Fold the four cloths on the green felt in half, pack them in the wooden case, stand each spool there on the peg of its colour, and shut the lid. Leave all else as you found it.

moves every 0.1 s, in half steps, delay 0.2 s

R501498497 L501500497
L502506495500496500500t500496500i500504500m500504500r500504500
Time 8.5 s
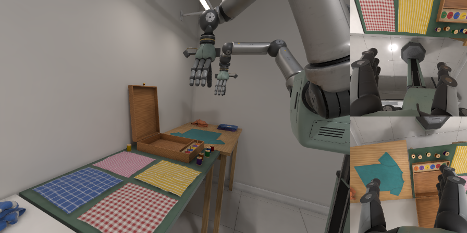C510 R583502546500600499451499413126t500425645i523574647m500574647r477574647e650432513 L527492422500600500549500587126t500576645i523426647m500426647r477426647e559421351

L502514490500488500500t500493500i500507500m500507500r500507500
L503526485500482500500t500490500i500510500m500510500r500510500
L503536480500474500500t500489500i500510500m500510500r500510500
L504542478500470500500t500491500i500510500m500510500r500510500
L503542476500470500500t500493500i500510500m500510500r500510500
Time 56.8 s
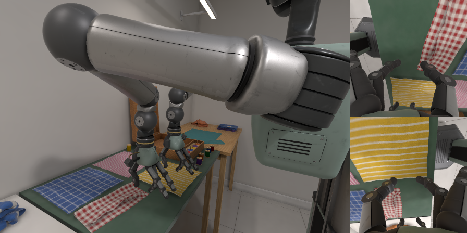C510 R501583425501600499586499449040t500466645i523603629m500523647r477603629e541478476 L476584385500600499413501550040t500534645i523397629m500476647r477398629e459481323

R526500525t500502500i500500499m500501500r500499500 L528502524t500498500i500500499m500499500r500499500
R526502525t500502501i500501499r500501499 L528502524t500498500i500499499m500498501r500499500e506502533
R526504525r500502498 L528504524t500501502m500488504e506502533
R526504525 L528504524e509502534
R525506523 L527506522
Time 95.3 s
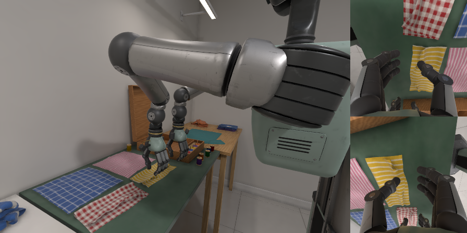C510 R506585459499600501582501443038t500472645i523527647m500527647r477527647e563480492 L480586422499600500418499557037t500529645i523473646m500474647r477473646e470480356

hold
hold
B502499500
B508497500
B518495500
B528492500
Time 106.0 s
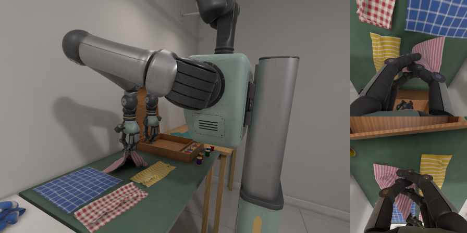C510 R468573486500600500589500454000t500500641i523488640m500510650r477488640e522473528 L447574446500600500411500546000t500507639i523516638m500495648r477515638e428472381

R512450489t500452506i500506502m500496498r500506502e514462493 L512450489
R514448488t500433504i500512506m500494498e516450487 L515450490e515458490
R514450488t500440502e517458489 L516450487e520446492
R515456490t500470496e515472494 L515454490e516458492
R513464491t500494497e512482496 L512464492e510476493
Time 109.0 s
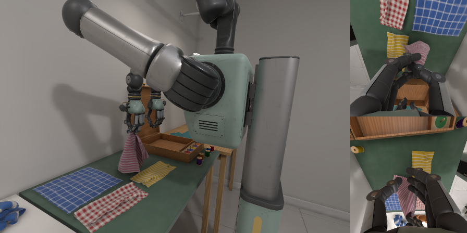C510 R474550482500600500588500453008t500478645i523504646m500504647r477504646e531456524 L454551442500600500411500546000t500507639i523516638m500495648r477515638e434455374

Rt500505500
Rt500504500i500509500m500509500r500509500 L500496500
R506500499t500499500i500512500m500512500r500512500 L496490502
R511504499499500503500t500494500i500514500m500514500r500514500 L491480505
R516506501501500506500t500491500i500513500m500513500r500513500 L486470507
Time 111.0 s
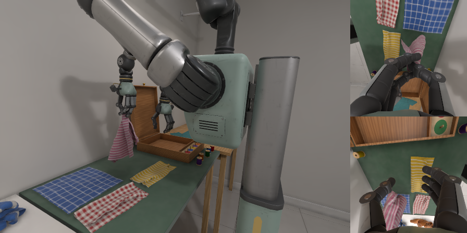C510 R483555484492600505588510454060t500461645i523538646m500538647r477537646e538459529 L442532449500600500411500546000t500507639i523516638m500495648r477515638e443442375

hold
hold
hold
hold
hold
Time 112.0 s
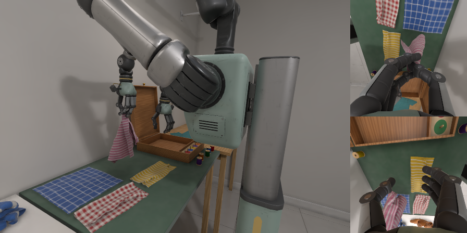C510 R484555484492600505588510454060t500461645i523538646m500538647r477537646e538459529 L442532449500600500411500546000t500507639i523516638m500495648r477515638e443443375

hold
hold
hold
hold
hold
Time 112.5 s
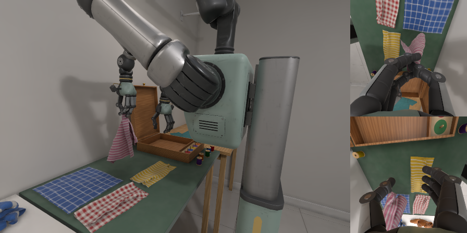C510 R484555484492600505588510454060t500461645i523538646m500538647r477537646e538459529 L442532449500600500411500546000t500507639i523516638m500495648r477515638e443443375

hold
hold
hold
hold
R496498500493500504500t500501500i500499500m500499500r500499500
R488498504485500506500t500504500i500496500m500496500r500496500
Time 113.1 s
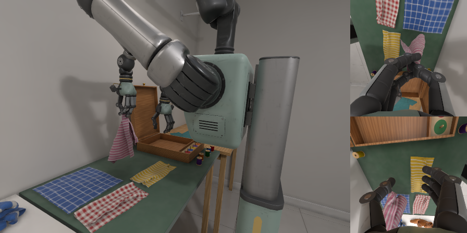C510 R484555484492600505588510454060t500461645i523538646m500538647r477537646e538459529 L442532449500600500411500546000t500507639i523516638m500495648r477515638e443443375

R480500506479500507500t500505500i500495500m500495500r500495500
R475500504473500509500t500505500i500495500m500495500r500495500
R474500502472500510500t500505500i500495500m500495500r500495500
R470500500472500510500t500504499i500498500m500498499r500498500
R469502496472500510500t500513497i500493499m500493499r500494499
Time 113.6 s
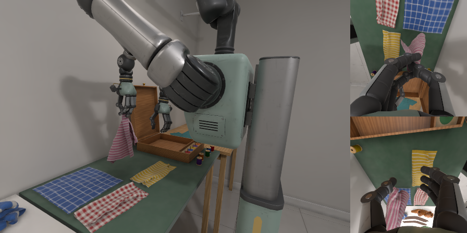C510 R479556485487599489588507452052t500464645i523534646m500534647r477533646e547465534 L442532449500600500411500546000t500507639i523516638m500495648r477515638e443443375

R468504494473502509500t500501500i500499500m500499500r500500501
R469504491472502510500t500508499i500496500m500495500r500496500e516528510
R469504489472500510500t500496501i500501500m500501500r500501500
R469506487473500514500i500501500r500501500
R467510483474500516500
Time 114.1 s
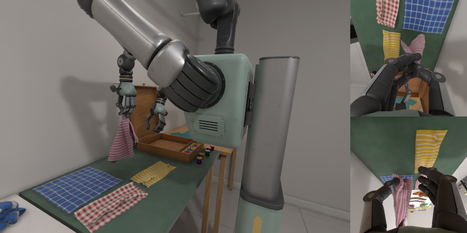C510 R470557484478591463587501451039t500472644i523529646m500529646r477529647e554475539 L442532449500600500411500546000t500507639i523516638m500495648r477515638e442443375

R464514478474500516500
R463516476474502516500
R465518475476502515500
R470516477481500512500
R478510480487500509500
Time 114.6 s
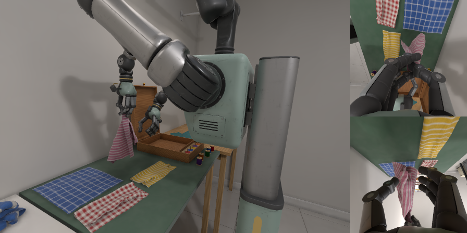C510 R460560479468575442587500451043t500469645i523529646m500529646r477530647e555485541 L442532449500600500411500546000t500507639i523516638m500495648r477515638e442443375

R485506485490500507500
R494504492
R500500496
hold
hold
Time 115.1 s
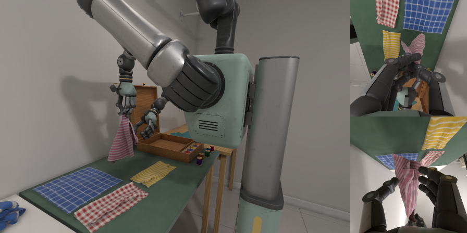C510 R454563474463565433587500451043t500469645i523529646m500529646r477530647e553491541 L442532449500600500411500546000t500507639i523516638m500495648r477515638e442442375

R498500492
R494504489
R493506486
R493506481
R492508480
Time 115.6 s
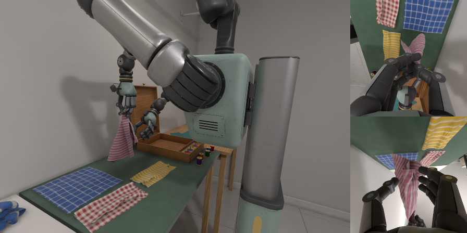C510 R453563473462565434587500451043t500469645i523529646m500529646r477530647e552491541 L442532449500600500411500546000t500507639i523516638m500495648r477515638e442442375

R493508481
R492506484
R493504486
R496504488
R498502492
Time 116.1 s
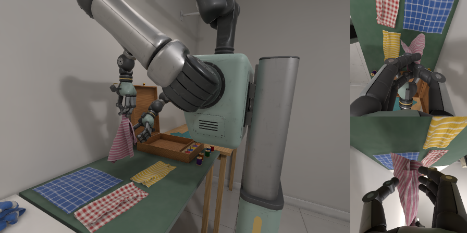C510 R451566469463565434587500451043t500469645i523529646m500529646r477530647e548492540 L442532449500600500411500546000t500507639i523516638m500495648r477515638e442442375

hold
hold
R501500497
hold
hold
hold
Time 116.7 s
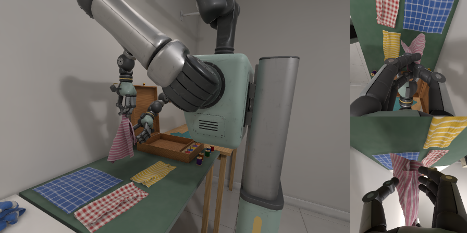C510 R450566468462565434587500451043t500469645i523529646m500529646r477530647e546493540 L442532449500600500411500546000t500507639i523516638m500495648r477515638e443442375

hold
Rt500501500i500499500m500499500r500498500
Rt500504500i500496500m500496500r500495500
hold
Rt500504500i500496500m500496500r500495500
Rt500504500i500496500m500496500r500495500
Rt500504500i500496500m500496500r500495500
Rt500504500i500496500m500496500r500495500
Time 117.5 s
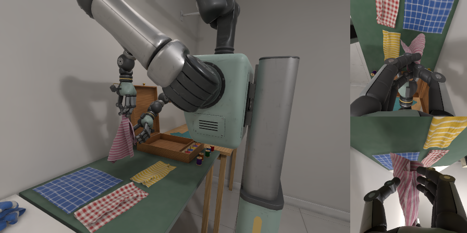C510 R450566468463565434587500451035t500472645i523525646m500525646r477525646e546493540 L442532449500600500411500546000t500507639i523516638m500495648r477515638e443442375

Rt500504500i500496500m500496500r500495500
Rt500504500i500496500m500496500r500495500
Rt500504500i500496500m500496500r500495500
Rt500504500i500496500m500496500r500495500
Rt500504500i500496500m500496500r500495500
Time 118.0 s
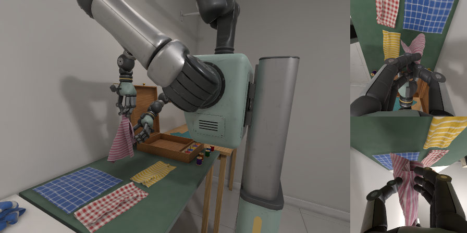C510 R450566468462565434587500451024t500478644i523519646m500519646r477517647e546493540 L442532449500600500411500546000t500507639i523516638m500495648r477515638e443442375

Rt500504500i500496500m500496500r500495500
Rt500504500i500496500m500496500r500495500
Rt500504500i500496500m500496500r500495500
Rt500504500i500496500m500496500r500495500
Rt500504500i500496500m500496500r500495500
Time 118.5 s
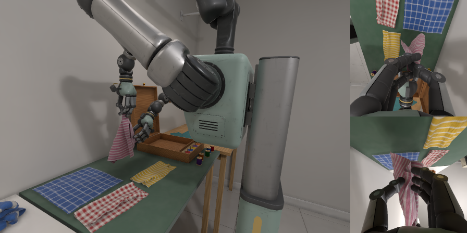C510 R450566468462565434587500451013t500483644i523514646m500514646r477510647e546493540 L442532449500600500411500546000t500507639i523516638m500495648r477515638e443442375

Rt500504501i500496501m500496501r500495500
Rt500504501i500496501m500496501r500495500
Rt500504500i500495500m500495500r500495500
Rt500506500i500494500m500494500
Rt500506500i500494500m500494500
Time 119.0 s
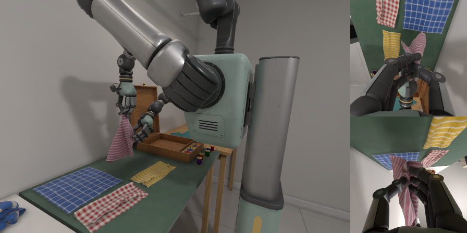C510 R450566468462565434587500451002t500488645i523508647m500508647r477503647e546493540 L442532449500600500411500546000t500507639i523516638m500495648r477515638e443442375

Ri500494499m500493499
Rt500508496i500496498m500493497r500496498
Rt500522488i500489495m500486493r500490495
Rt500532479i500484491m500479489r500485491
Rt500535476i500484491m500476488r500486491
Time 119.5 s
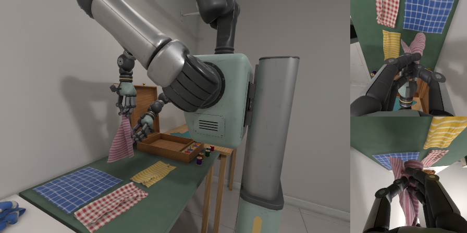C510 R450566468462565434587500451000t500490646i523501646m500507648r477499646e546493540 L442532449500600500411500546000t500507639i523516638m500495648r477515638e443442375

Rt500532478r500491495
Rt500528480i500497498r500496498
hold
Ri500500501
hold
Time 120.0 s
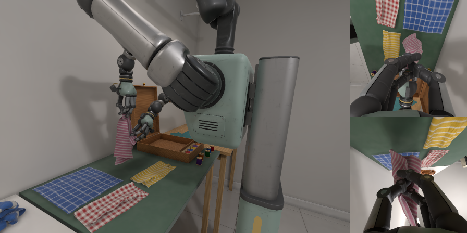C510 R450566468462565434587500451000t500497644i523485638m500512649r477486639e546493540 L442532449500600500411500546000t500507639i523516638m500495648r477515638e443442375

hold
hold
hold
hold
hold
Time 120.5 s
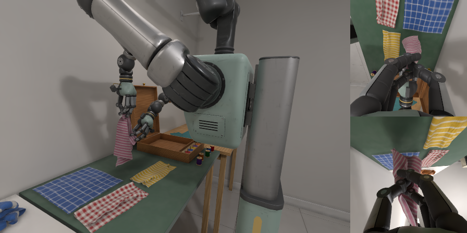C510 R450566468462565434587500451000t500497644i523486639m500512649r477486639e546493540 L442532449500600500411500546000t500507639i523516638m500495648r477515638e442443375

hold
hold
hold
hold
hold
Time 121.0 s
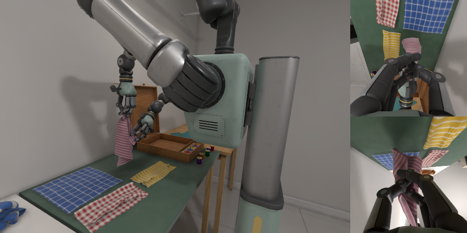C510 R450566468462565434587500451000t500497644i523486639m500512649r477486639e546493540 L442532449500600500411500546000t500507639i523516638m500495648r477515638e443442375

hold
hold
hold
hold
hold
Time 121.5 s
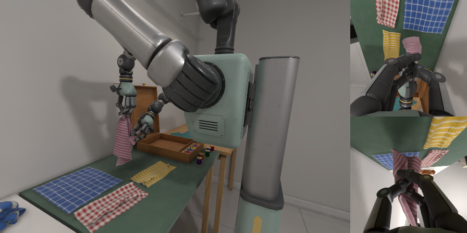C510 R450566468462565434587500451000t500497644i523486639m500512649r477486639e546493540 L442532449500600500411500546000t500507639i523516638m500495648r477515638e443442375

hold
hold
hold
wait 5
R506494503504500498500e496486497 L501500497
R510490511508500494500 L501502497
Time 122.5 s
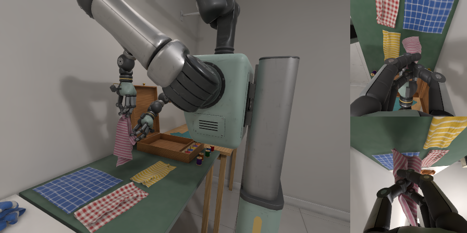C510 R450566468462565434587500451000t500497644i523486639m500512649r477486639e546493540 L442532449500600500411500546000t500507639i523516638m500495648r477515638e443442375

R513486516513500491500 L503504496
R517486520518500491500 L503506494
R517484520520500490500 L503508494
R516484519519500488500 L504508495
R517484516519500488500 L504508495
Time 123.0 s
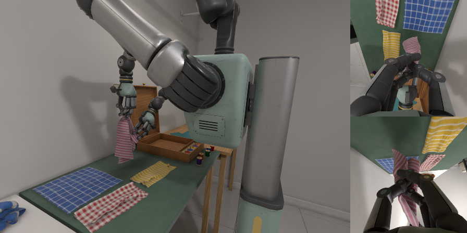C510 R453564472466572440587500451000t500497643i523486639m500512649r477485639e547487540 L442533449500600500411500546000t500507639i523516638m500495648r477515638e442443375

R517484516520500490500 L506510495
R518482513520500490500 L506510495
R519482510519500488500 L508510494
R520482508519500488500 L509512491
R520482508520498490500 L509514491
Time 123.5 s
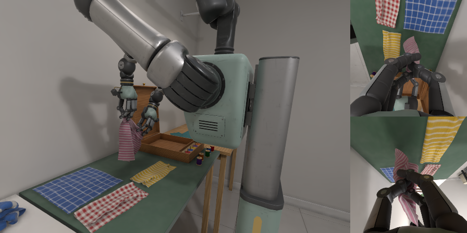C510 R458561478474585454587500451000t500497643i523486639m500512649r477485639e545478538 L443536448500600500411500546000t500507639i523516638m500495648r477515638e441445375

R519482506520498490500 L510514493
R521482505519500488500 L512514492
R520482503519500488500e473460478 L513516491
R518482500519498488500 L512516489
R520482499520498490500 L512518489
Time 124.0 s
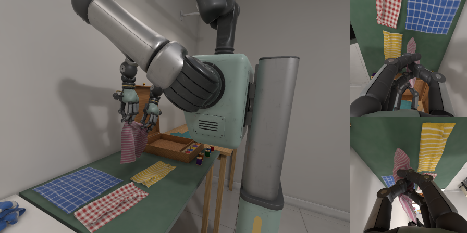C510 R463556481483594470587500451000t500497643i523486639m500512649r477485639e541470535 L446540447500600500411500546000t500507639i523516638m500495648r477515638e439446375

R521482498520498490500 L512518489
R521484496519498488500t500522483m500469485 L515520490
R521484496519498488500 L517520489
R518484495517498489500t500520485 L515518490
R515486494513498491500m500467485 L513516491
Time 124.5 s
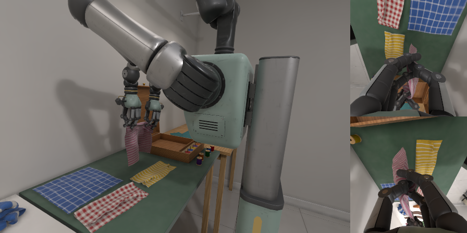C510 R469552482493599488588500452000t500503640i523486639m500515651r477486639e535460529 L449545445500600500411500546000t500507639i523516638m500495648r477515638e438449374

R512490496511498494500t500520487i500499500m500466485 L512512492
R510492497507500496500 L508508494
R505496497504500498500i500499499m500465484 L504504495
hold
Rt500519485
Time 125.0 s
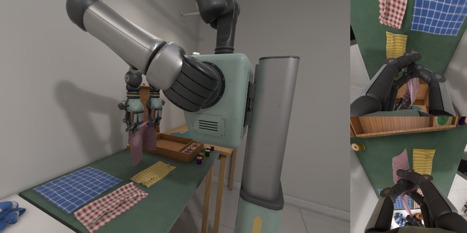C510 R473549481500600500589500454000t500505640i523485639m500517652r477488640e530454523 L452550443500600500411500546000t500507639i523516638m500495648r477515638e436451375

hold
hold
hold
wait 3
R502500499498496501500 L500500496
R501502497497490504500
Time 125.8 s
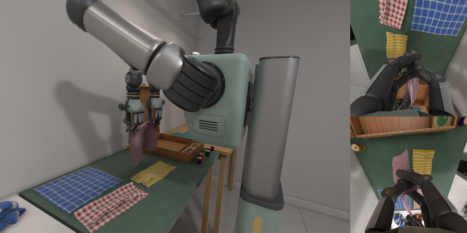C510 R473549481500600500589500454000t500505640i523484638m500517652r477488640e530454523 L452550443500600500411500546000t500507639i523516638m500495648r477515638e436451375

R501504497496484505500 L501502493
R499506498496480505500 L500504491
R499506498495478507500 L500504491
R498506496495478507500 L500504491
R499506498495478507500 L500504491
